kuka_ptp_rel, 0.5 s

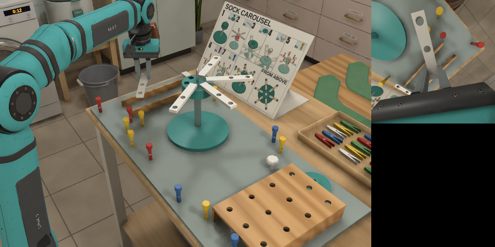R joints -52 4 94 0 82 -20, 454 499 156, -1 0 -100, -95 31 1, 22. Camera 297 -625 807, 20 77 -61, 96 -27 -3

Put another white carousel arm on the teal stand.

PTP_REL {A1 7.38, A2 -2.67, A3 -2.84, A4 0.21, A5 5.31, A6 30.19}
GRIP(0.0)
